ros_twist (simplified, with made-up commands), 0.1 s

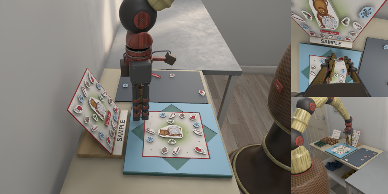R 709 233 63, 0 0 -100, 22 -97 0, 33. Camera 655 710 495, 6 -78 -63, -100 -8 0

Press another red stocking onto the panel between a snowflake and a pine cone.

twist: {linear: {x: -0.055, y: 0.123, z: -0.014}, angular: {x: 0.02, y: 0.02, z: -1.21}}
gripper: {position: 0.027}
